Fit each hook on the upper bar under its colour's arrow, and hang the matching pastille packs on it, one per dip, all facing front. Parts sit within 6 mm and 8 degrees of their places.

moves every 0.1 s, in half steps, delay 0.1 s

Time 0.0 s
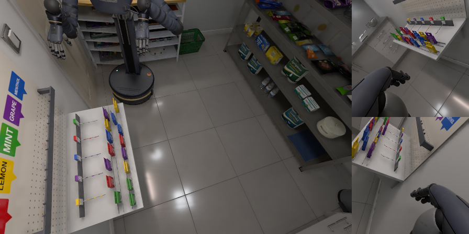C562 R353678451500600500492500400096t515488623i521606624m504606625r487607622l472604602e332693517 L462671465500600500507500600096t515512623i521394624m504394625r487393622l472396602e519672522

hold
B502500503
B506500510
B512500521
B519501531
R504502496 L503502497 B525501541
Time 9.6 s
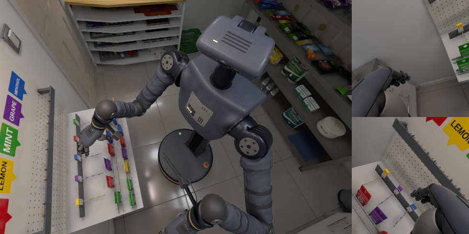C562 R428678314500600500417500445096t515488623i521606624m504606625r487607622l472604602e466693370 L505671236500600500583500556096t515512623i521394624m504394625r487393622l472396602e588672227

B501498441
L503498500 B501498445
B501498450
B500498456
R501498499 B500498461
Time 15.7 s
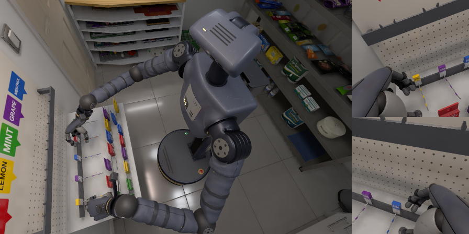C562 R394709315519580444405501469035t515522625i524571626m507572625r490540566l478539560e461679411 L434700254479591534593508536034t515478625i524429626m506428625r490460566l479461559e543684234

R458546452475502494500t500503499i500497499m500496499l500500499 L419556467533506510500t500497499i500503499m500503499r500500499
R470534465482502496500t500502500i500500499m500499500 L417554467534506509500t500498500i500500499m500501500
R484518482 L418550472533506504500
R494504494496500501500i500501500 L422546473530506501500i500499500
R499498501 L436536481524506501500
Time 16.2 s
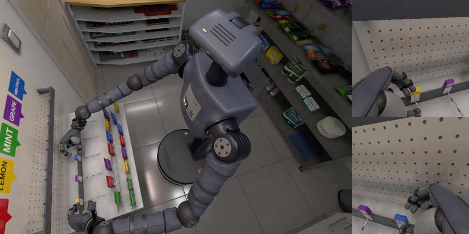C562 R387717307522571433405500469031t515524625i524570625m507570625r490540566l478539559e460680399 L413713247478576561595502532031t515476625i524430625m506430625r490460566l479461559e525683242

L455524489518504501500
L477512494
L492504497
L500500500500498500500
hold
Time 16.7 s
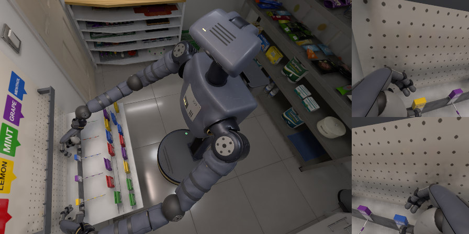C562 R387716307522571433405500469031t515524625i524570625m507570625r490540566l478539559e461680400 L407716245479571567595500530031t515476625i524430625m506430625r490460566l479461559e515679245

hold
R504506493t500504500i500498501m500496500 L499508507500500503500t500496500i500502501m500503500
R510512484500500503500t500506500i500497501m500495500 L500512514499500504500t500494500i500503501m500505500
R510514482499502504500t500506500i500495500m500495500 L500514517499500504500t500494500i500505500m500505500
R509512483499502504500t500505500i500493500m500495500 L499510516499500504500t500495500i500507500m501505500
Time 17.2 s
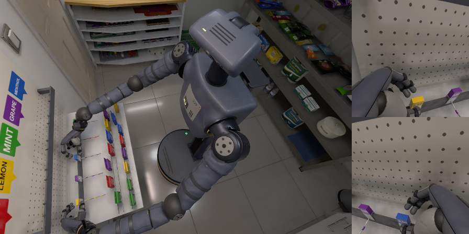C562 R388718304520571432405498469022t515529625i524567626m507565625r490540566l478539559e462681398 L406718248477571567595502530022t515471625i524433626m506435625r490460566l479461559e516681247

R504508490t500505500i500494500m500495500 L499508510t500495500i500506500m501505500
R501504496t500505500i500494500m500495500 L499504504t500495500i500506500m500505500
Rt500505500i500493500m500494500 L499502501t500495500i500506500m500506500
R501500499t500505500i500494500m500494500 L500500503t499495500i500506500m500506500
R501502499t500501499i500497499m500499499 L500500503t500499499i500502499m500501499
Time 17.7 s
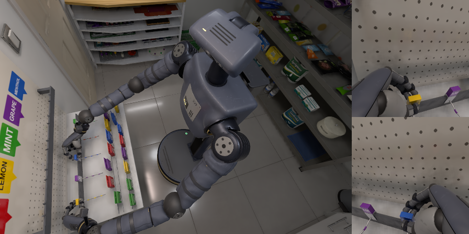C562 R389720303519571432405497470009t515534625i524557626m507558626r490540566l478539559e462682397 L406719249476571567595504530008t515465625i524442626m507442626r490460566l479461559e516682248

Rt500507497i499497498m499498498r500500499 L500502503t500493497i499504498m499502498
Rt501513495i498495497m499495497r500500497l501501498 Lt501488496i498506498m499505497r500500497l500500497
R501498499t501516495i498493497m499493497l501501497 L500498503t501485495i498508497m499507497l501500497
R500496500r500500497 Lr500500497
R500492500r500500497l501500498 L500492500r500500497l501499498
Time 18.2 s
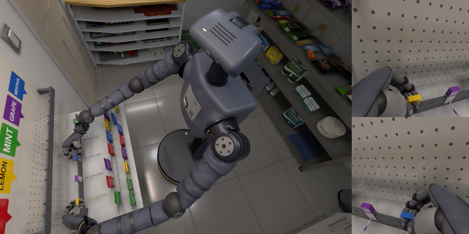C562 R389720303519571432405497470007t515536624i524558625m506558625r490540563l479540556e462682397 L406720249476571567595503530007t515464624i524442625m506442625r490460562l479461556e516682248

R500474500r500500497l500500498e491490511 L501476499l501499498
R501452501r500500497l500500498 L503456500r500500497l500500498
R506436511 L507438504r500500497l500500498
R511428523r500501497l500501498 L514428511
R521422544 L530420524t502486495r500499498l500499498
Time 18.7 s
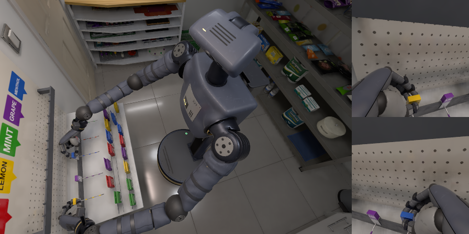C562 R391705306519571432405497470007t515536624i524558625m506558625r490541558l479540553e460679403 L408705251476571567595503530007t515464624i524443625m506442625r490460559l479460553e519681244

R531422562500500497500 L545418534501502499500
R532422575r500501498l500501498 L547414538
R527422578 L537408540501500499500r500499499l500499499
R511420576 L520404537
R496420575500498497500r499502499 L504400533
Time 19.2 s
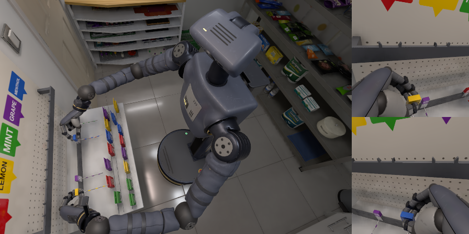C562 R397686323519571432404498471007t515536624i524558625m506558625r490542556l478542551e461675422 L417684260477571567595502530006t515464624i524442625m506442625r490459557l478458551e526680238

R480418573 L487400527501502499500r499499499
R472418571500500497500 L473402527
R463418568 L462406527501500499500
R456420566 L452412528
R449422565 L436426527500500497500
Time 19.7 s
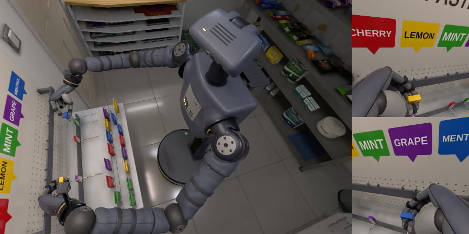C562 R387663344521571432405499470007t515536624i524558625m506558625r490543556l478542551e457664431 L408657268478570568595501530006t515464624i524442625m506442625r490458556l478458551e512668238

R442430561 L426442525
R429442559 L435466520
R425456555501500499500 L452486511
R436472541 L475496503
R453486524500500500500
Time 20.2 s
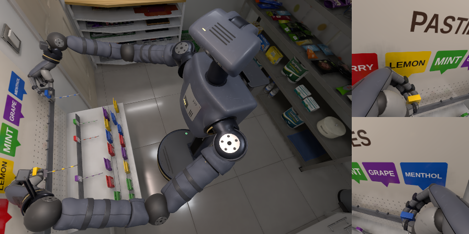C562 R371651357522571433405500470007t515536624i524558625m506558625r490543556l478542551e450652427 L395650272479571567596500530006t515464624i524442625m506442625r490458556l478458551e498658245

R476496513
R493498504 L503500500
L501500501
hold
R500502500 L500502500
